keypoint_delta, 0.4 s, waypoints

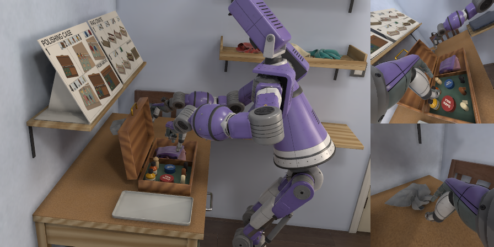R -160 769 1812, -53 83 -18, -45 -10 89, 21, tips 15 22 124, 15 72 126, 6 43 74, -10 40 67. L -5 634 1267, -8 98 19, 37 21 -91, 24, tips 15 -19 124, 15 -75 125, 6 -43 74, -10 -40 66. Base. Camera 826, 2 39 92, 100 -5 0

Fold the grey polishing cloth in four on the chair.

R489523499468477494483485491t500501500i500498499m500500500r500500499 L500500500502501496498499504t500500500m500500500r500500500 B500500500
